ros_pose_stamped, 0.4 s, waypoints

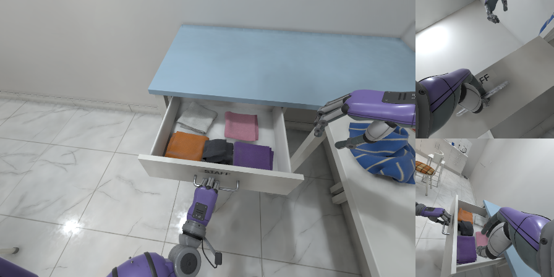R 420 -210 972, 9 15 -98, 49 85 18, 30, tips 15 24 124, 21 69 125, 4 70 125, -12 70 121. L 382 18 714, 80 -14 -58, -57 9 -82, 0, tips 15 -45 122, 20 -52 125, 4 -48 123, -11 -44 120. Base. Head 9 54. Camera 169 11 1266, 58 9 -81, 15 -99 0
right_pose: {position: {x: 0.4201, y: -0.2100, z: 0.9723}, orientation: {x: 0.259, y: 0.962, z: 0.085, w: 0.023}}
right_gripper: {position: 0.0299}
right_thumb: {thumb_x: 0.0154, thumb_y: 0.0243, thumb_z: 0.1243}
right_index: {index_x: 0.0209, index_y: 0.0690, index_z: 0.1252}
right_middle: {middle_x: 0.0043, middle_y: 0.0695, middle_z: 0.1251}
right_ring: {ring_x: -0.0124, ring_y: 0.0696, ring_z: 0.1214}
left_pose: {position: {x: 0.3821, y: 0.0180, z: 0.7137}, orientation: {x: -0.574, y: 0.678, z: -0.353, w: 0.294}}
left_gripper: {position: 0.0000}
left_thumb: {thumb_x: 0.0152, thumb_y: -0.0447, thumb_z: 0.1223}
left_index: {index_x: 0.0201, index_y: -0.0522, index_z: 0.1248}
left_middle: {middle_x: 0.0041, middle_y: -0.0479, middle_z: 0.1227}
left_ring: {ring_x: -0.0113, ring_y: -0.0441, ring_z: 0.1196}
base: {forward: 0.0000, left: 0.0000, turn_left: 0.000}
head: {pan: 0.151, tilt: 0.948}

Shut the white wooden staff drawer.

right_pose: {position: {x: 0.4203, y: -0.2103, z: 0.9720}, orientation: {x: 0.257, y: 0.962, z: 0.083, w: 0.023}}
right_gripper: {position: 0.0301}
right_thumb: {thumb_x: 0.0153, thumb_y: 0.0244, thumb_z: 0.1243}
right_middle: {middle_x: 0.0038, middle_y: 0.0699, middle_z: 0.1256}
right_ring: {ring_x: -0.0129, ring_y: 0.0688, ring_z: 0.1220}
left_pose: {position: {x: 0.4224, y: 0.0191, z: 0.7187}, orientation: {x: -0.572, y: 0.677, z: -0.352, w: 0.301}}
left_gripper: {position: 0.0008}
left_thumb: {thumb_x: 0.0193, thumb_y: -0.0697, thumb_z: 0.1093}
left_index: {index_x: 0.0194, index_y: -0.0355, index_z: 0.1168}
left_middle: {middle_x: 0.0049, middle_y: -0.0446, middle_z: 0.1206}
left_ring: {ring_x: -0.0113, ring_y: -0.0439, ring_z: 0.1195}
base: {forward: 0.0009, left: 0.0000, turn_left: 0.000}
head: {pan: 0.145, tilt: 0.943}
